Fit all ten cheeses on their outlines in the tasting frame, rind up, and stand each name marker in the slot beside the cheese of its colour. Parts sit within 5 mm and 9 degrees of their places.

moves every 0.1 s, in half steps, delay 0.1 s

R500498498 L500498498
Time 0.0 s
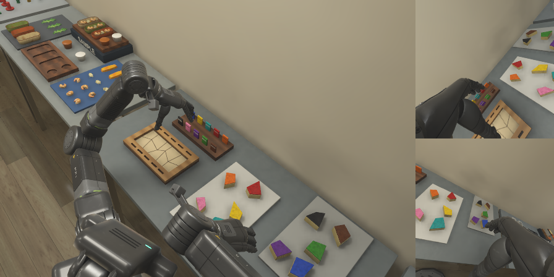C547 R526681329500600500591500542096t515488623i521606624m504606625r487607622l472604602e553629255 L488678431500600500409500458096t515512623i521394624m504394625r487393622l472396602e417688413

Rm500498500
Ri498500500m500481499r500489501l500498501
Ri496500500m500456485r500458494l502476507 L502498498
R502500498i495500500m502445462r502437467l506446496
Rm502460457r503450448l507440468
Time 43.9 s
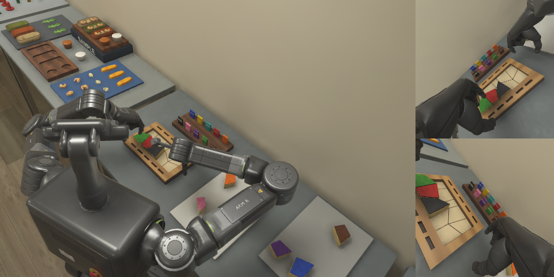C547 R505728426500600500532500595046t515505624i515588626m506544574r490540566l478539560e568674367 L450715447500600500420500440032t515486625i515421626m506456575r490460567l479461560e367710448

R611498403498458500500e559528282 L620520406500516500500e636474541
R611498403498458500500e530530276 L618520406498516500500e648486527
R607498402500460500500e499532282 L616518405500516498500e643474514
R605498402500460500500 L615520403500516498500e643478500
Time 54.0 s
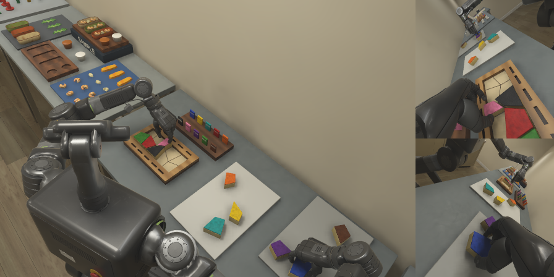C547 R592737339500600500423500564028t515517624i515576625m506544574r490540566l478539560e560691272 L474728463501600500417501556023t515480625i515426626m506456565r490458558l478459552e387703456

R496466501t501511499i501490499m500500497r500500497l501500497 L398394504500450500500t500513500i500487500m500500506l500500504
R486446510500504500500i501489498m500500497r500500497l501500498 L370402504500434500500m500499504r500500504l500500502
R475436523500508500500m500500497l500500498 L356414504498426500500r500500502l500500502
R453450546500518500500m500500497r500500497l500500498 L350444505498422502500m500500502r500500502
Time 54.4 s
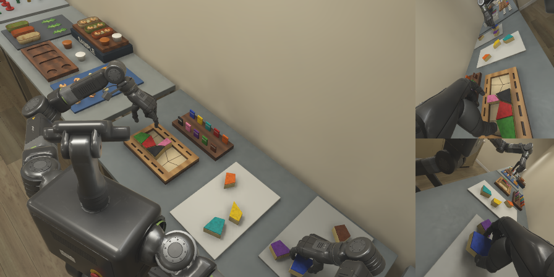C547 R591730341500600500424500566027t515518624i515576625m506544570r490540562l479540556e561691272 L455709464501600501403501524045t515494625i515411626m506457573r490459564l478460557e369694452

R434476569500528500500 L350474505498422502500m500500501
R415494589500536500500t500511498m500500497r500501497l500501498e497504493 L352494507500422502500r500500501l501500501
R405498602500540500500e504502503 L352500507500422502500
R400498605500542500500m500500497r500501498l500501498e514496514 L352500507500424502500
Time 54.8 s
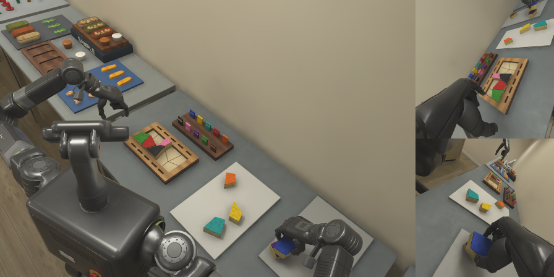C547 R577726354500600500438501579027t515518624i515575625m506544566r490541559l479540554e560690271 L426703465500600500404500472046t515495625i515411626m506457574r490459566l479460559e341688434

R400498605502542500500e523490523 L356500506498426500500l500501501
R400498605502542500500m500501498r500501498l500501498e533486541 L370500506498432500500
R402500605502542500500 L390500507500442500500
R402500607502542500500 L426500506500460502500
